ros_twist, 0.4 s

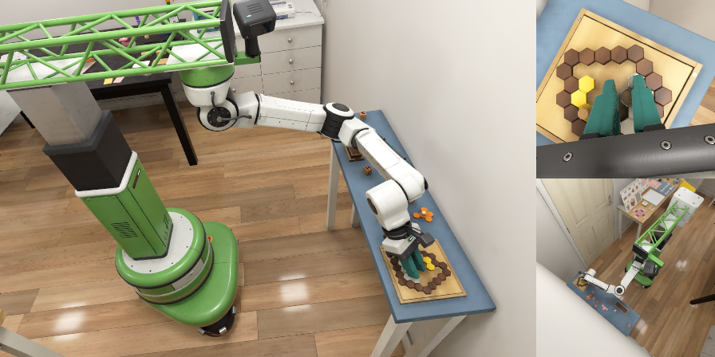R 821 -387 33, 37 -44 -82, -77 -64 0, 19. Base. Camera 497 -766 834, -5 69 -73, 99 -4 -10

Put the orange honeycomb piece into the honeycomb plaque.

twist: {linear: {x: 0.009, y: 0.017, z: 0.058}, angular: {x: 0.00, y: 0.00, z: 0.03}}
gripper: {position: 0.050}
cmd_vel: {linear: {x: 0.000, y: 0.000}, angular: {z: 0.000}}
